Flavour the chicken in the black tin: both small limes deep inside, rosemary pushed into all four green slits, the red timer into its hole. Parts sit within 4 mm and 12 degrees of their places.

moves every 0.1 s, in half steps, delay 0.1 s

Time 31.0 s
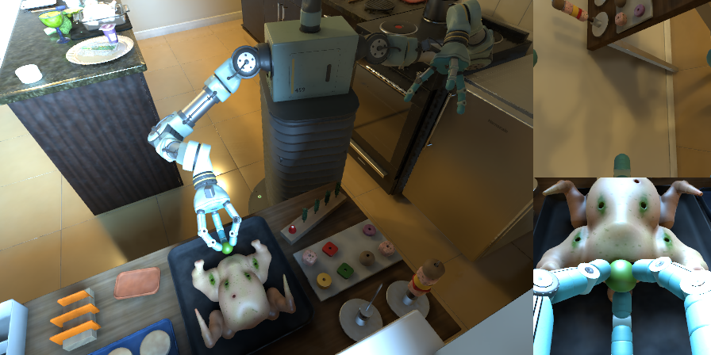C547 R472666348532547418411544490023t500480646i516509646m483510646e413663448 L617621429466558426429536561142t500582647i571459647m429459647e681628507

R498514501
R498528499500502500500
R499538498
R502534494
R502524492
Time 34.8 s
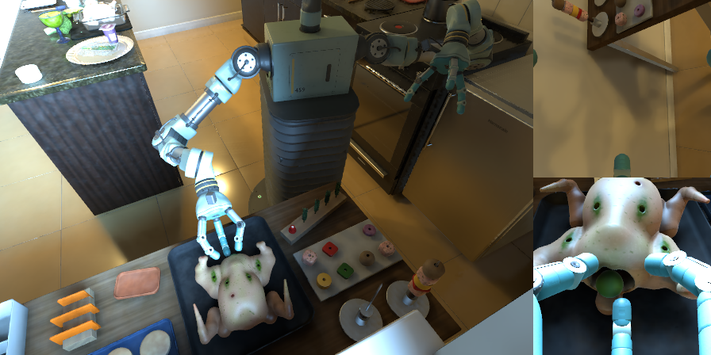C547 R473668344532544416411545489046t500469646i526515647m473515646e416667447 L617621430466558426429536561142t500582647i571459647m429459647e681628507

R509496478
R509496478
R509496478
R509496478
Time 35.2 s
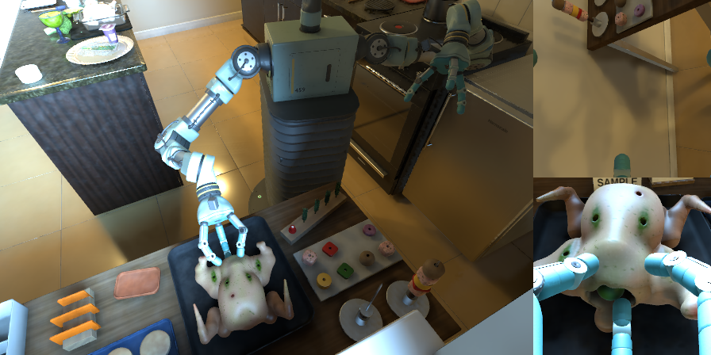C547 R475668339532544416411545490046t500469646i526515647m473515646e419667444 L617621429466558426429536561142t500582647i571459647m429459647e681628507

R509496478
R509496478
R507498485
R502498492
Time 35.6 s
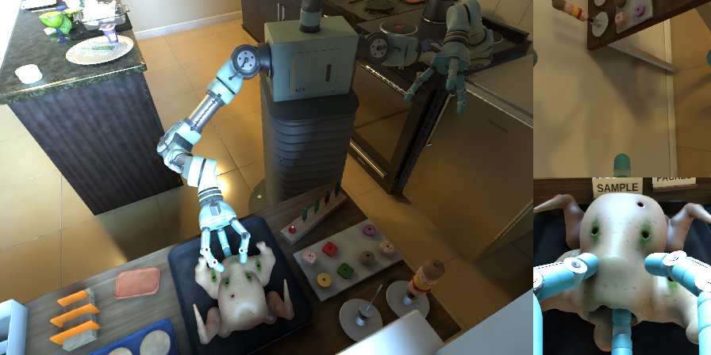C547 R476667335532544416411545489046t500469646i526515647m473515646e421667440 L617621430466558426429536561142t500582647i571459647m429459647e681628507

hold
hold
hold
Rt500500501
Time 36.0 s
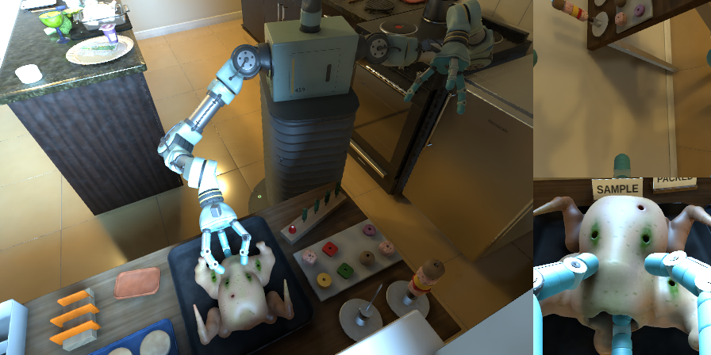C547 R477667335532544416411545489046t500469646i526515647m473515646e422667439 L617621430466558426429536561142t500582647i571459647m429459647e681628507

hold
R498500501
Rt500501500
hold
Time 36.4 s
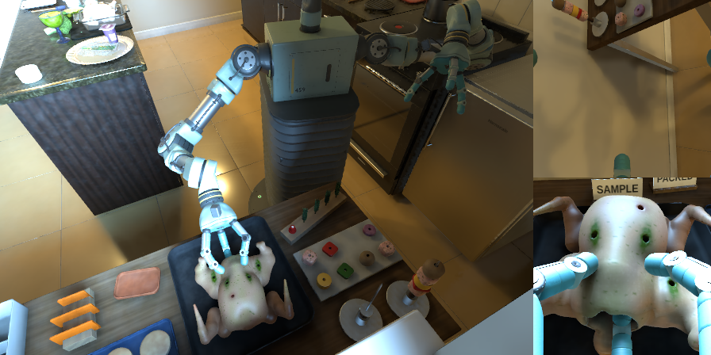C547 R477668335532544416411545489046t500468647i526515647m473515646e422667439 L617621430466558426429536561142t500582647i571459647m429459647e681628507

hold
Rt500502499
hold
R498498499
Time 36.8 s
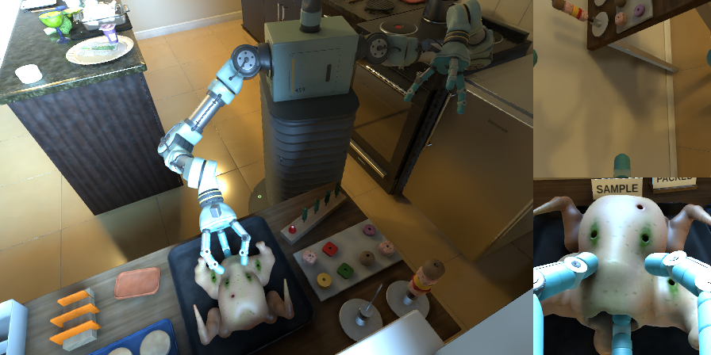C547 R476668335532544416411545489046t500469647i526515647m473515646e422667439 L617621430466558426429536561142t500582647i571459647m429459647e681628507

R499498496
R500498494
R502498494
R502500494
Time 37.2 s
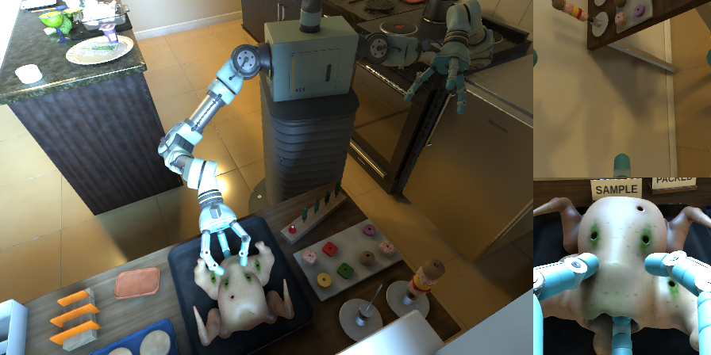C547 R476668334532544416411545489046t500469647i526515647m473515646e422667439 L617621430466558426429536561142t500582647i571459647m429459647e681628507

hold
hold
R498498499
Rm500501501
hold
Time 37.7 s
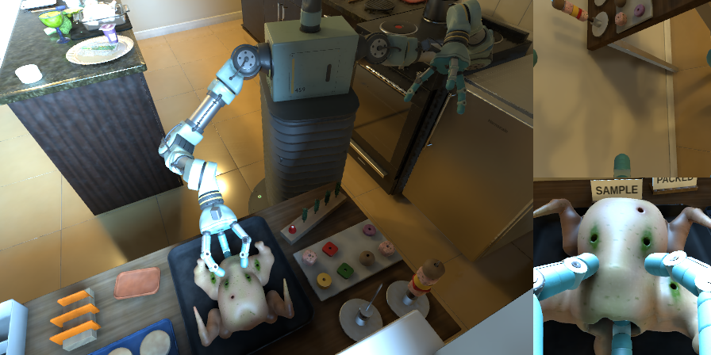C547 R477668333532544416411545489045t500469647i526515647m473515646e423667438 L617621430466558426429536561142t500582647i571459647m429459647e681628507

R500498500
hold
R499498504
R494498527498506499500
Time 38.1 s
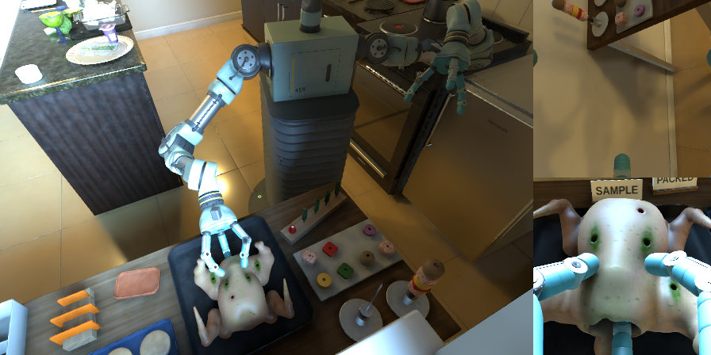C547 R477668333532544416411545489045t500469647i526515647m473516647e423667438 L617621430466558426429536561142t500582647i571459647m429459647e681628507

R490496553499512498500
R488488569501512498500
R488476569500510500500e454470534
R487472557500506500500t500499500e441434524
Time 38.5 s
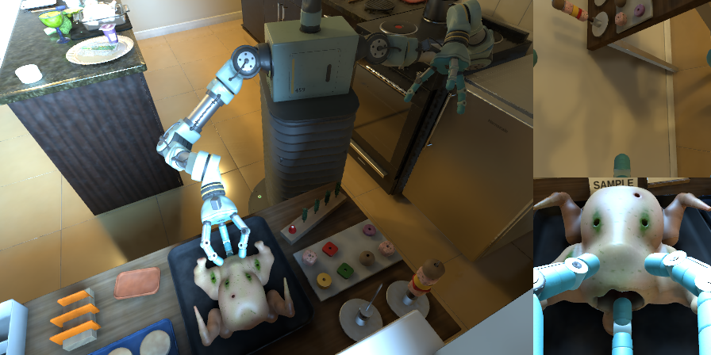C547 R475667341528544414411545494045t500470646i526515647m473516647e420668443 L617621429466558426429536561142t500582647i571459647m429459647e681628507

R491482537t500499500e452436515
hold
hold
hold
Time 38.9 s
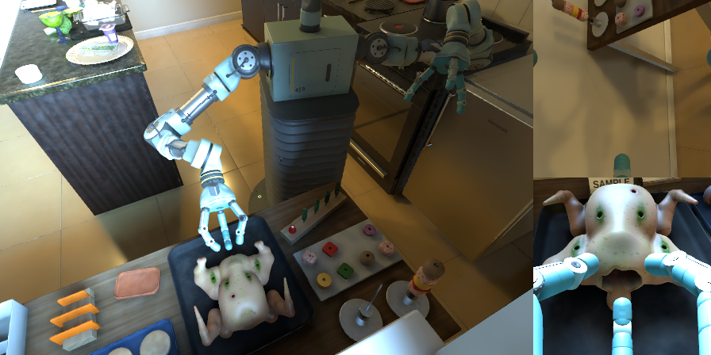C547 R474664347526544414411545496046t500469646i526515647m473516647e412659446 L617621430466558426429536561142t500582647i571459647m429459647e681628507

hold
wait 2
R498474506
R498450506502500501500
R499424502508500502500
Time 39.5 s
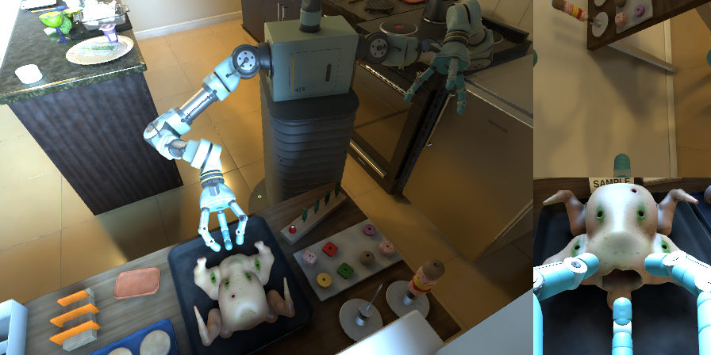C547 R474664347526544414411545496046t500469646i526515647m473516647e412658446 L617621429466558426429536561142t500582647i571459647m429459647e681628507

R501414496517500505500
R503410490527500508500
R503414489532498512500
R505430491528498511500
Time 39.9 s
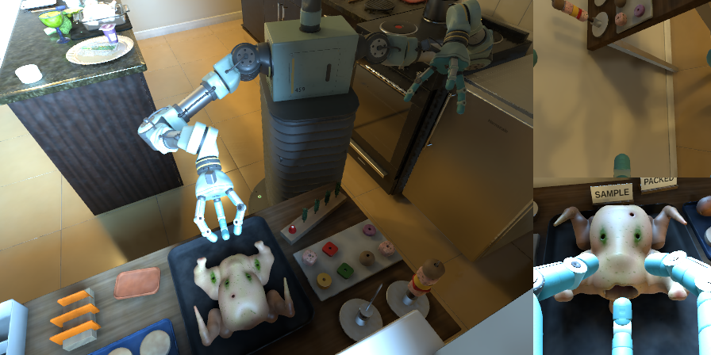C547 R474651346525551418410543500046t500469646i526515647m473516647e412649439 L617621430466558426429536561142t500582647i571459647m429459647e681628507

R504448495521498506500
R501470498511500503500
R500484500506500502500
hold
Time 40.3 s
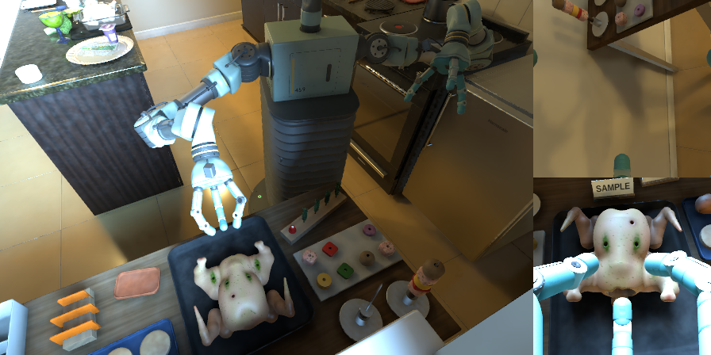C547 R474641345522563426408538505046t500469646i526515647m473516647e416638430 L617621429466558426429536561142t500582647i571459647m429459647e681628507

hold
hold
B500498502
B499491507
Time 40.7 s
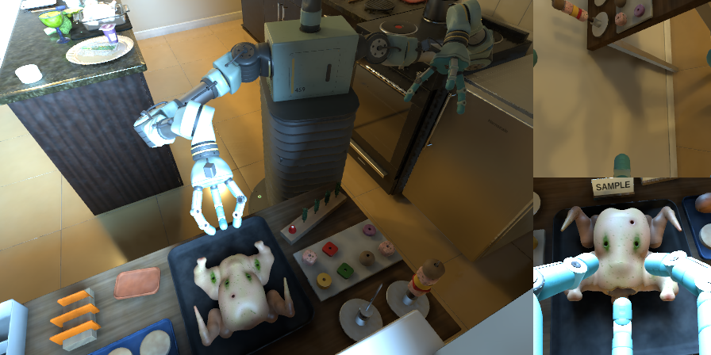C547 R475641345522564427408538505046t500469646i526515647m473516647e416638429 L617621429466558426429536561142t500582647i571459647m429459647e681628507

B497482515
B496471523
B495462530
B494454537
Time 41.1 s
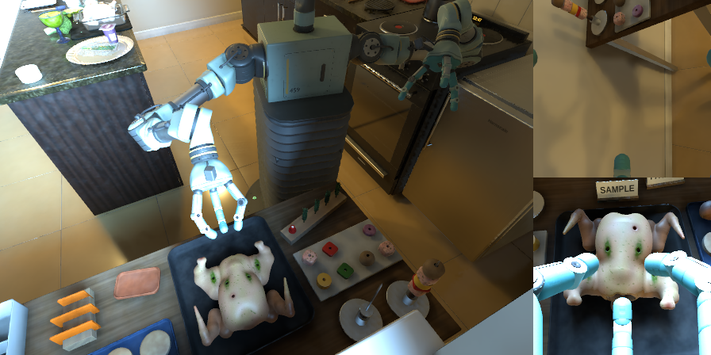C547 R475641342526564428407538501046t500469646i526515647m473516647e412638425 L613621434470558425426535557142t500582647i571459647m429459647e674628513

B494447543
B494441548
B493436552
B493433554
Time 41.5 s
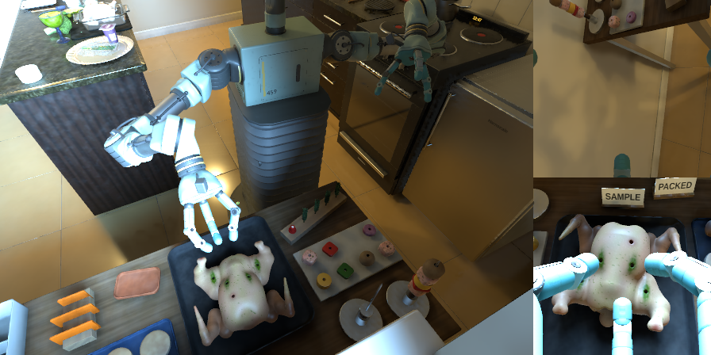C547 R473641334535564432408538488046t500469646i526515647m473516647e402638409 L598621443480558421419536547142t500582647i571459647m429459647e650628529

B493431555
B493431556
B492432555
B493435553
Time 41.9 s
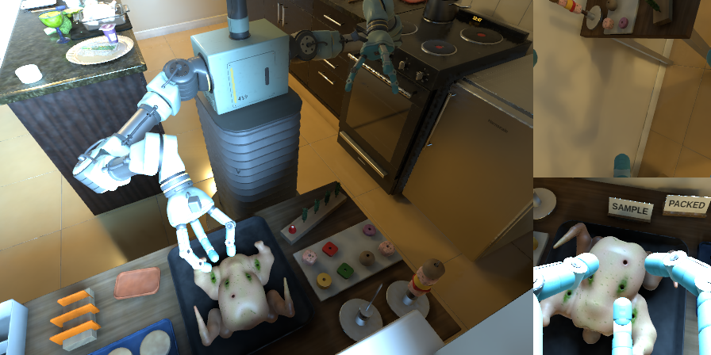C547 R473641324546564439411538473046t500469646i526515647m473516647e391638387 L578620452493558419413536533142t500582647i571459647m429459647e616629546

B493439549
B494445545
B494451540
B495459534
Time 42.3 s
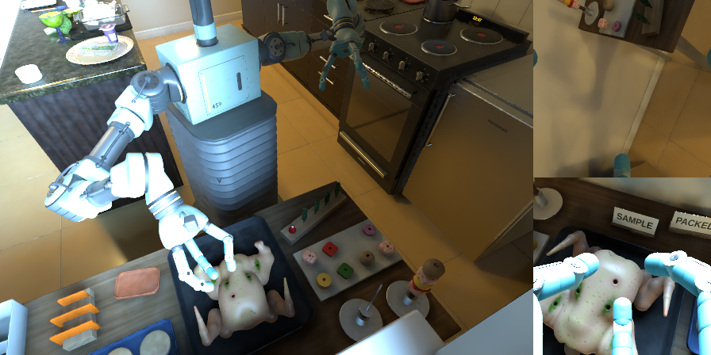C547 R474641315554564446416538461046t500469646i526515647m473516647e384638365 L559620457505559419409536520142t500582647i571459647m429459647e583629556

B496467526
B497477518
R503496505 B498487511
hold
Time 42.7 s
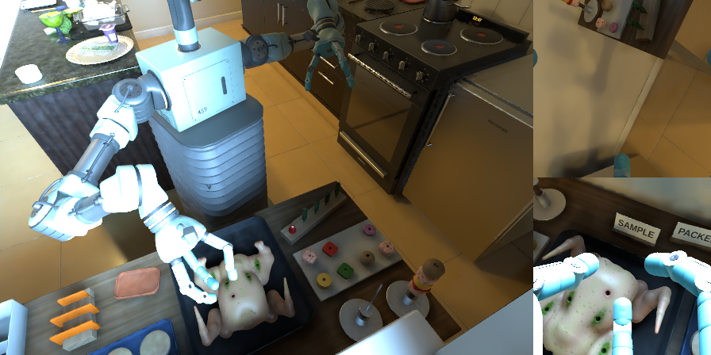C547 R475641311558564450419538455046t500469646i526515647m473516647e382638352 L550620458511559420408536514142t500582647i571459647m429459647e564629559

hold
hold
hold
hold
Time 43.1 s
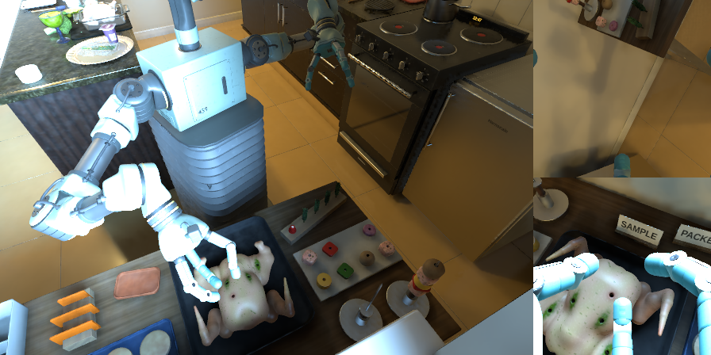C547 R476641312558564450419538455046t500469646i526515647m473516647e382638351 L551621460511558420407535513142t500582647i571459647m429459647e562629559

hold
hold
hold
hold
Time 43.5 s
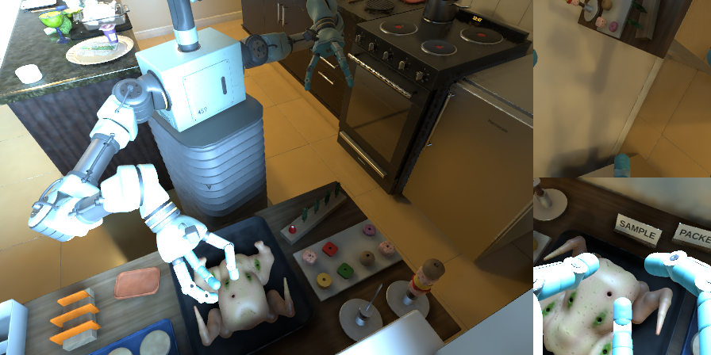C547 R476641311558564450419538455046t500469646i526515647m473516647e381638351 L550621459511558420408536513142t500582647i571459647m429459647e562628559

B500500498
B502498490
B504496476
B506493461
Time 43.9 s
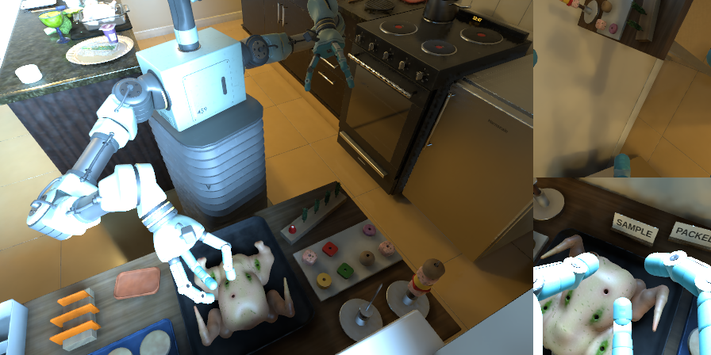C547 R473641311557564449418538456046t500469646i526515647m473516647e380638352 L550621457509558419408536515142t500582647i571459647m429459647e563628558

B508491449
B510489439
B511488432
B511487427
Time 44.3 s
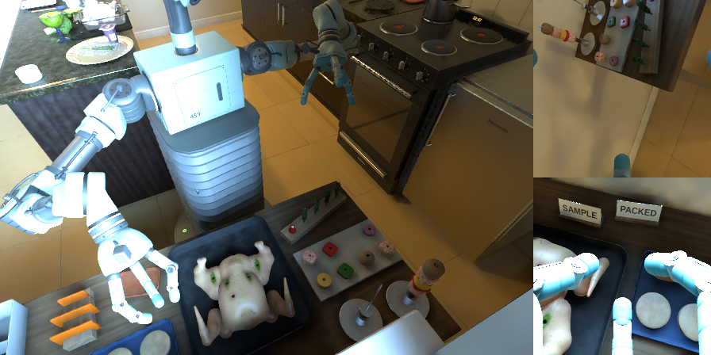C547 R444641301548564441412538470046t500469646i526515647m473516647e361638357 L544621434496558419411536530142t500582647i571459647m429459647e572628534

B512487425
B512487425
B511487429
B509488436
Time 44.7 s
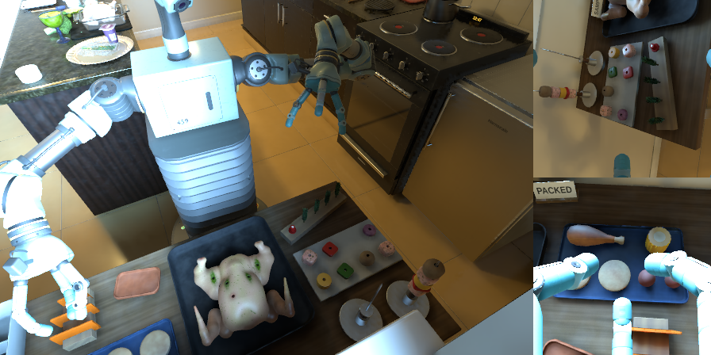C547 R403641297534564431408538490046t500469646i526515647m473516647e334638369 L529621404478559422420535549142t500582647i571459647m429459647e579629496

B508490446
B507493457
B505495470
B502498484
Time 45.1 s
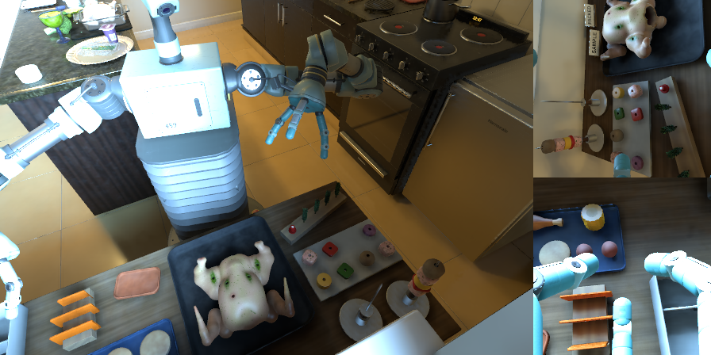C547 R374641300524564427408538504046t500469646i526515647m473516647e316638383 L515620386467559426428536560142t500582647i571459647m429459647e578628467

hold
hold
hold
hold
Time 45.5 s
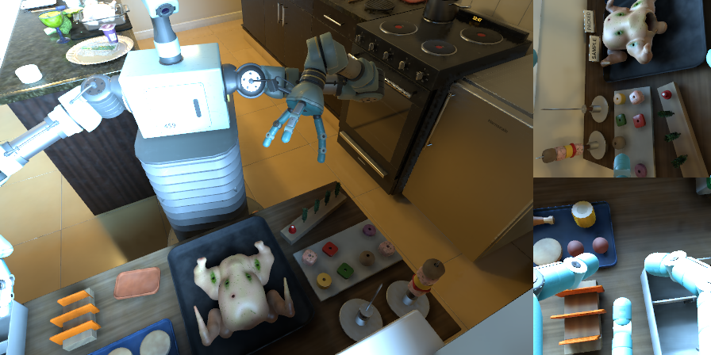C547 R372641301522564427408538505046t500469646i526515647m473516647e313638385 L514620385466558426429536561142t500582647i571459647m429459647e578628462

hold
hold
hold
hold
R518482518494488505500t500495500i505503500m496502499 L503492503505494506500t500495500i495503500m504503500
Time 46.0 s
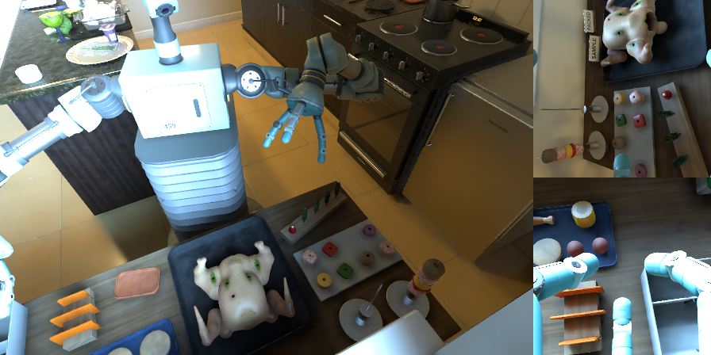C547 R372641300522564427408538505046t500469646i526515647m473516647e314638385 L514621385466558426429536561142t500582647i571459647m429459647e578628463

R538468532489474509500t500487500i512507500m488506499 L506486502511486512500t500488500i489506500m511506500
R564452552481458515500t500480500i518511500m482510500 L508476500519476520500t500488500i490506500m510506500
R580444568477448520500t500478500i519511500m480511500 L512472502525468528500t500491500i491505500m509505500
R592446578475442522500 L515474500528462531500t500494500i490506500m509505500
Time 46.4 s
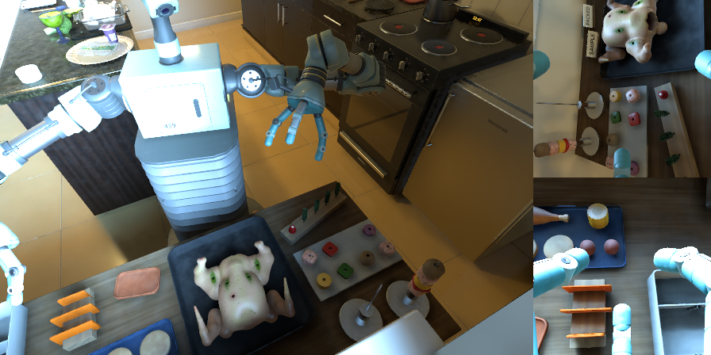C547 R377637305528561426406534492070t500457647i537521647m463521647e313636385 L515619385467561428424528558126t500571647i561465647m438465647e578622466

R597450581474440524500t500493500 L517478499528460533500t500495500i490506500m510505500
R601460582475440522500 L520484497528458531500t500495500i491505500m510505500
R604466583477444520500 L521486498526458531500t500493500i490506500m510506500
R606472584480452517500 L523488499526458531500t500492500i490506500m510506500
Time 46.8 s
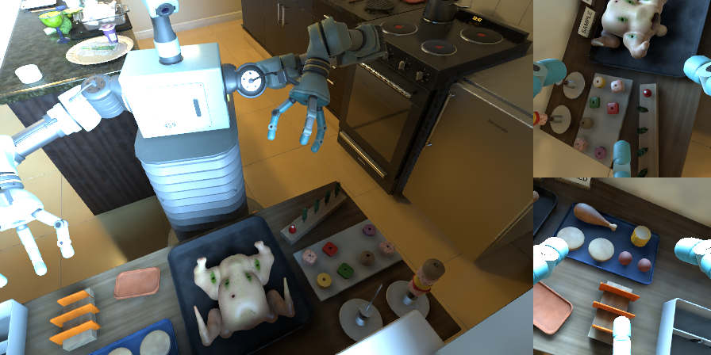C547 R394628318545555430412517456099t500442647i549529647m450529647e314633384 L518615384472567431409503541104t500564647i550471647m449470647e575601476

R604474583483458516500 L523490501524456530500t500492500i490506500m510506500
R603476583483460516500 L524492503524456530500t500492500i490506500m510506500
R597478579480456517500e552486453 L524494503525454528500t500492500i490506500m510506500
R592480576477446520500 L526498504523454528500t500492500i489506500m511506500
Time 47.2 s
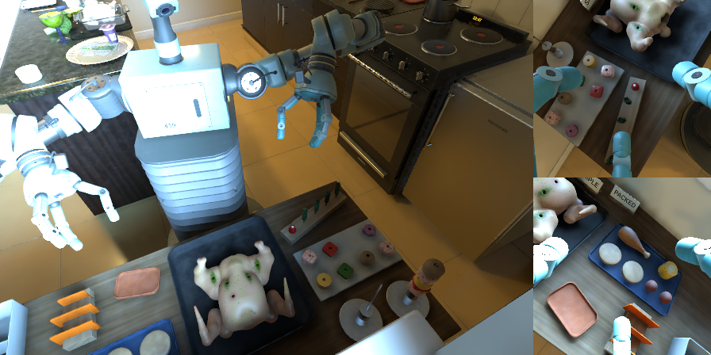C547 R413624333558553438426502433100t500442647i550529647m450529647e320630377 L522614384476572435403481515079t500554647i538478647m461477647e573593478

R589480573475438522500 L526502504523452528500t500489500i489506500m511506500
R591480573472432525500 L525504506521452527500t500488500i489506500m511507500
R595480574470430524500 L527506508521452527500t500488500i495503500m506504500
R600480578470430524500 L527506508519452527500t500487500i495503500m505503500
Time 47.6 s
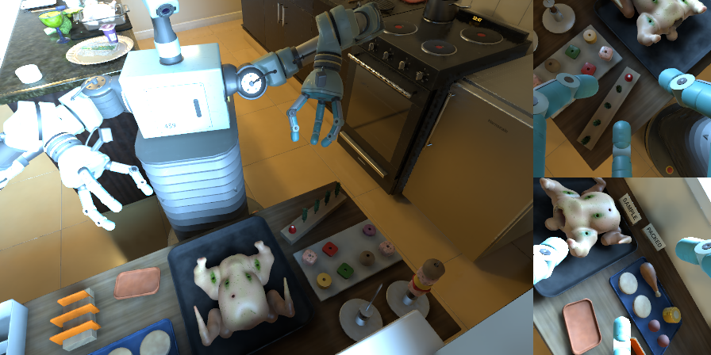C547 R429621346570553452454482413100t500442647i550529647m450529647e329627370 L527615384481577440408465484051t500541647i526485647m474485647e571589479

R602480578472432525500 L526508510519452527500t500487500i496502500m504502500
R598480577474438524500 L528512511519450527500t500497499i494503498m506503498
R589482573477446522500 L528514511520450525500t500490496i485509493m515509493
R567486556483460516500 L528516512518450524500t500497499i497502499m503502499
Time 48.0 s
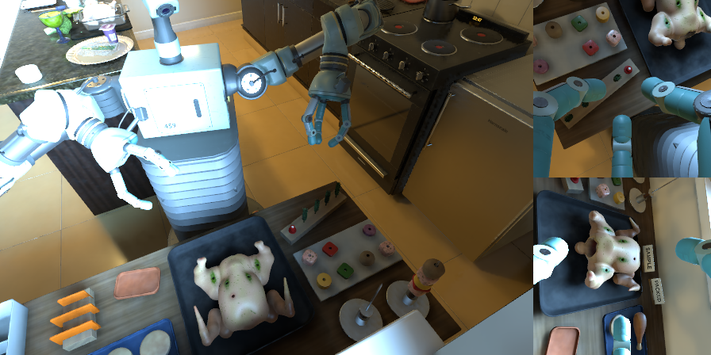C547 R447618359577558473495462407100t500442647i550529647m450529647e343619362 L532617386485582444423455454033t500527647i520488647m480488647e570587480

R541490537489474509500 L528518512518450524500t500491498i493504497m507504497
R518494518495486503500 L525520514515448525500t500501502i507496503m493496503
L525522514516448524500t500501502i507496503
L525526516516448524500i507496503m493496503
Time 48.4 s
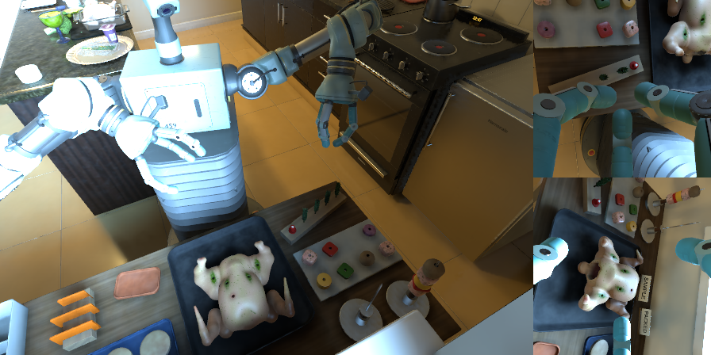C547 R456617367577562482516455412100t500442647i550529647m450529647e352614359 L537621387488585449449451430018t500521645i513492644m487493644e569586481

R498496501500500500500 L526528516516448524500e506514502
Re507506498 L526532516516448524500e506516500
R499498504 L526534516516448524500e506514502
L524536518516448524500
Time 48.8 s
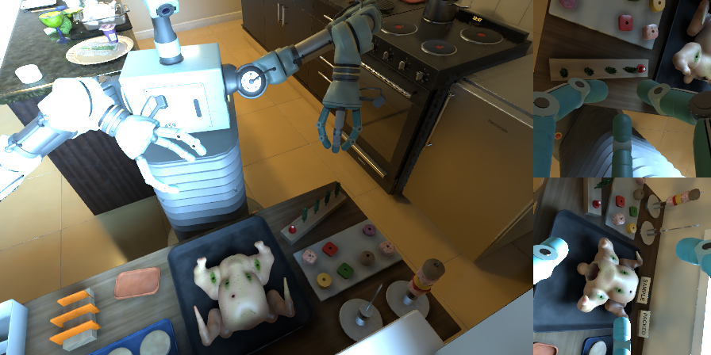C547 R456616367577562483516455412100t500442647i550529647m450529647e353614359 L542626390491588454481453414029t500523647i520489647m480489647e570588482

L522536517514448523500
L521540519514448523500
L521542519514448523500
R498496501 L521546519514448523500
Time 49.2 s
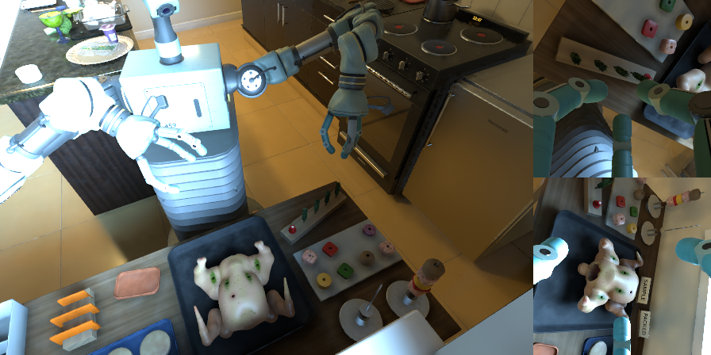C547 R456617367577562483516455412100t500442647i550529647m450529647e353615359 L547633393491591459515460409030t500523647i520489647m480489647e571591484

L520548518516448524500
L516552517516448524500
L514556515515450521500
L509562511512458516500
